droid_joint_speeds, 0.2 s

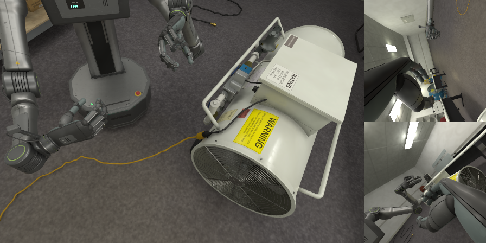R joints 50 14 50 114 -104 -1, 641 -85 807, -83 55 -2, 53 81 23, 46, tips 18 24 148, 25 87 149, 5 87 149, -15 88 145, -33 90 130. L joints 34 30 139 36 -83 -52, 644 243 912, 91 19 -36, -25 96 -12, 52, tips 19 -21 148, 28 -91 149, 7 -91 149, -12 -48 79, -26 -46 70. Torso joints 474. Camera 1114 -5 1355, -46 29 -84, 38 92 11

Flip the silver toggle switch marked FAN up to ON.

[-0.01, -0.01, -0.07, -0.03, -0.03, -0.08, 0.60, 0.000, 0.000, 0.000, 0.000, 0.000, 0.000, 0.000, 0.000, 0.000, 0.000, 0.000, 0.000, 0.000, 0.000, 0.000, -0.07, -0.06, -0.01, -0.04, 0.05, -0.07, 0.54, 0.000, 0.000, 0.000, 0.000, 0.000, 0.000, 0.000, 0.000, 0.000, 0.000, 0.000, 0.000, 0.000, 0.000, 0.000, 0.089]
